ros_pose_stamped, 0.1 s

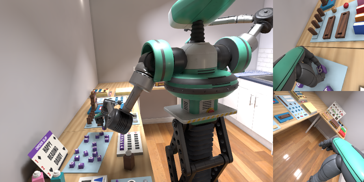R 413 -241 526, 0 0 -100, 100 0 0, 96, tips 15 -12 123, 21 106 124, 4 106 125, -13 107 122, -28 104 102. L 438 418 73, 0 0 -100, -88 -48 -1, 9, tips 15 -30 124, 15 -64 126, 7 -44 63, -10 -41 57, -22 -41 52. Base. Camera -696 509 606, 93 -28 -25, -30 -95 -5
right_pose: {position: {x: 0.4131, y: -0.2412, z: 0.5259}, orientation: {x: -0.707, y: -0.707, z: 0.000, w: 0.001}}
right_gripper: {position: 0.0960}
right_thumb: {thumb_x: 0.0149, thumb_y: -0.0120, thumb_z: 0.1231}
right_index: {index_x: 0.0211, index_y: 0.1056, index_z: 0.1242}
right_middle: {middle_x: 0.0039, middle_y: 0.1063, middle_z: 0.1253}
right_ring: {ring_x: -0.0126, ring_y: 0.1067, ring_z: 0.1216}
right_little: {little_x: -0.0282, little_y: 0.1043, little_z: 0.1022}
left_pose: {position: {x: 0.4381, y: 0.4184, z: 0.0728}, orientation: {x: -0.860, y: 0.511, z: -0.002, w: 0.002}}
left_gripper: {position: 0.0092}
left_thumb: {thumb_x: 0.0152, thumb_y: -0.0297, thumb_z: 0.1241}
left_index: {index_x: 0.0151, index_y: -0.0637, index_z: 0.1255}
left_middle: {middle_x: 0.0067, middle_y: -0.0441, middle_z: 0.0634}
left_ring: {ring_x: -0.0101, ring_y: -0.0405, ring_z: 0.0573}
left_little: {little_x: -0.0215, little_y: -0.0408, little_z: 0.0516}
base: {forward: 0.0000, left: 0.0000, turn_left: 0.000}

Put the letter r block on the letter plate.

right_pose: {position: {x: 0.4132, y: -0.2411, z: 0.5260}, orientation: {x: -0.707, y: -0.707, z: 0.001, w: 0.001}}
left_pose: {position: {x: 0.4224, y: 0.3933, z: 0.0722}, orientation: {x: -0.742, y: 0.670, z: -0.005, w: -0.001}}
left_gripper: {position: 0.0000}
left_thumb: {thumb_x: 0.0161, thumb_y: -0.0416, thumb_z: 0.1205}
left_index: {index_x: 0.0164, index_y: -0.0529, index_z: 0.1224}
left_middle: {middle_x: 0.0067, middle_y: -0.0451, middle_z: 0.0630}
left_ring: {ring_x: -0.0104, ring_y: -0.0407, ring_z: 0.0573}
left_little: {little_x: -0.0213, little_y: -0.0412, little_z: 0.0511}
